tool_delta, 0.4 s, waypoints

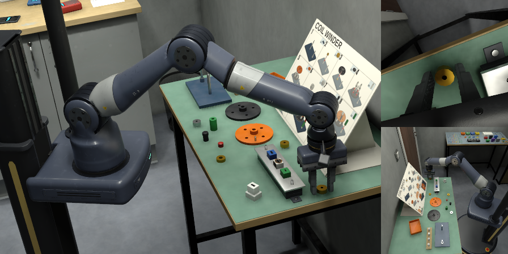R 232 953 1276, 0 100 0, -98 0 -17, 33. Base. Camera 968, -5 50 86, 99 10 0

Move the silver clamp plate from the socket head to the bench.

R501500493500500500507 B500500500
